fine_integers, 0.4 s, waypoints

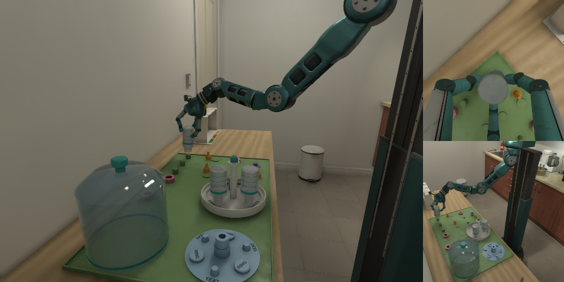R 642 -272 144, 35 -16 -92, -91 -30 -29, 47, tips 0 -32 151, 28 16 152, -28 16 152. Base. Camera 383 749 421, 14 -94 -30, -99 -15 -1
64214,-27244,14355,-23926,18121,-5852,4739,0,-3214,15149,2767,1597,15183,-2763,1595,15196,0,0,0

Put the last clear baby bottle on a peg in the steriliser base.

54450,-14721,16957,-24420,15341,-8228,3252,0,-2542,14934,1707,978,14822,-1714,982,14838,22,0,-2
